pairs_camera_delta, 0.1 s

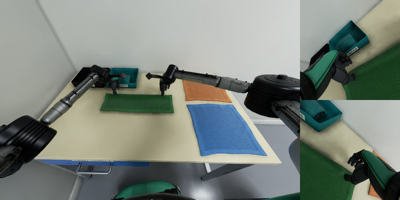R 79 -53 709, -1 72 69, 1 -69 72, 36, tips 15 21 125, 21 72 125, 4 72 126, -12 72 122, -28 75 109. L -221 -62 712, -3 71 70, -1 70 -71, 36, tips 15 -22 124, 21 -72 125, 4 -72 125, -13 -72 121, -27 -74 109. Base. Head -8 42. Camera 1330, 1 -68 -73

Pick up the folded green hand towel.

R: position x=+0 y=-12 z=-14 rotation rx=+1.0 ry=+0.0 rz=+0.0 thumb thumb_x=+0 thumb_y=+0 thumb_z=+0 index index_x=+0 index_y=+0 index_z=+0 middle middle_x=+0 middle_y=+0 middle_z=-1 ring ring_x=+0 ring_y=+0 ring_z=+0 little little_x=+0 little_y=+0 little_z=-1 | L: position x=-1 y=-12 z=-14 rotation rx=+1.0 ry=+0.0 rz=+0.0 grip=-1 thumb thumb_x=+0 thumb_y=+0 thumb_z=+0 index index_x=+0 index_y=+0 index_z=+0 middle middle_x=+0 middle_y=+0 middle_z=+0 ring ring_x=+0 ring_y=+0 ring_z=+0 little little_x=+0 little_y=+0 little_z=-1 | base forward=+0 left=+0 turn_left=+0.0
